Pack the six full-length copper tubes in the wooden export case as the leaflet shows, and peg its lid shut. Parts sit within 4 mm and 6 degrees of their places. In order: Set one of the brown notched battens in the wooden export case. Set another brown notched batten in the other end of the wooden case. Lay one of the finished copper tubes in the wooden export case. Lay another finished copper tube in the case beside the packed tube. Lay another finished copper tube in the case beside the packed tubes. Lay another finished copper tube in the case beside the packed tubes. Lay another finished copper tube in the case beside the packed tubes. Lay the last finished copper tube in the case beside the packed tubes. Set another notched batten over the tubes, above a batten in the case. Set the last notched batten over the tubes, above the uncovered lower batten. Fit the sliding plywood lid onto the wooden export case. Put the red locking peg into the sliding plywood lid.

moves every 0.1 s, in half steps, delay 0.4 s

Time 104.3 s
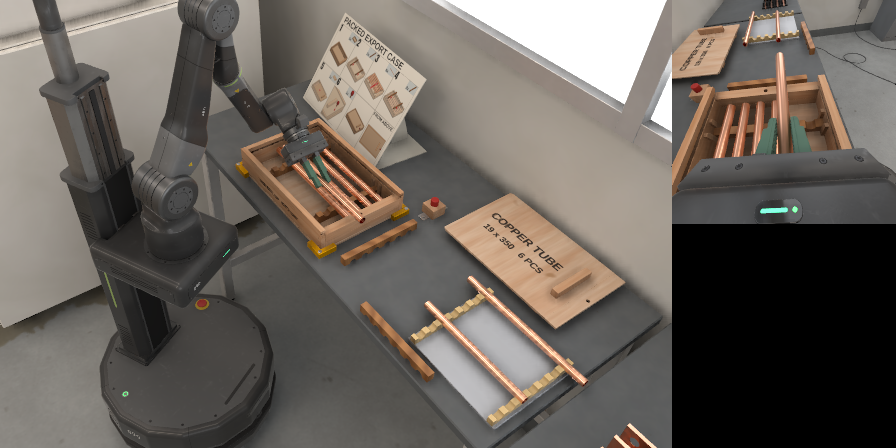C545 R498781568549557434419502442019e435668579

R496500504
hold
hold
R500500498
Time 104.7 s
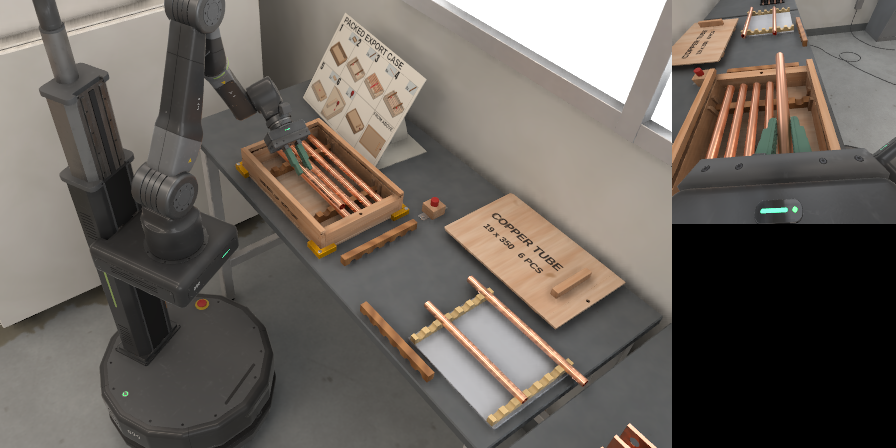C545 R487780579548557433419500442019e427668584

hold
R500500498
R500502496
hold
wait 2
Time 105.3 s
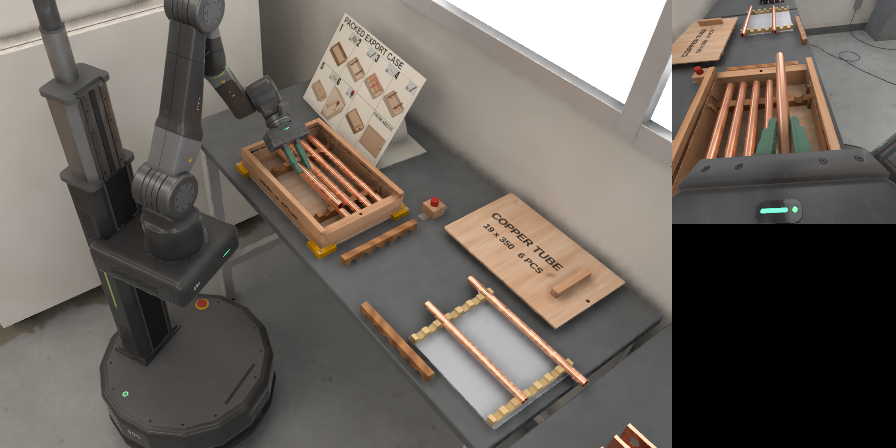C545 R487780579547557433418500442019e427668584

R500514498
R500528498
R498536500
R496540504
R498546502
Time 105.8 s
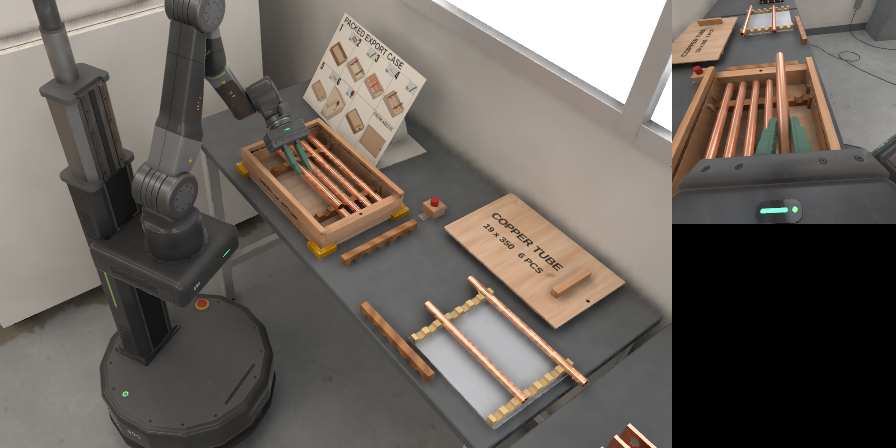C545 R487781579547558433418500442019e428669584

R500548498
R500538496
R500528496500500500510
R498514496500500500507
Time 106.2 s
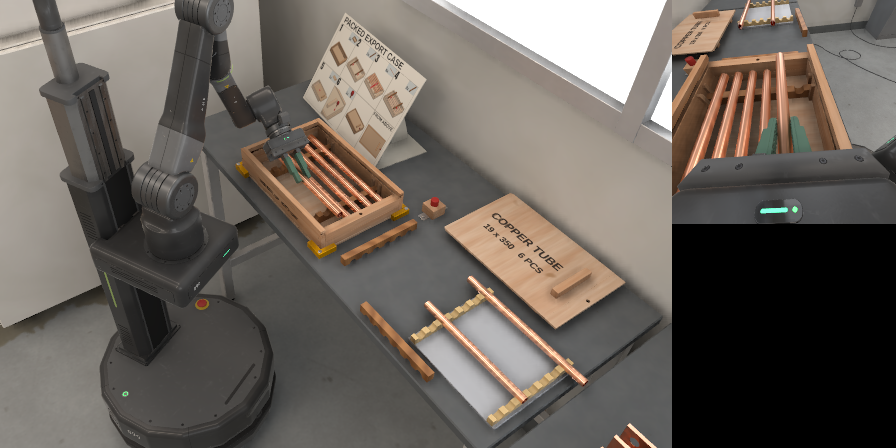C545 R486790579547557433418500442019e431673591

R498504498
hold
hold
hold
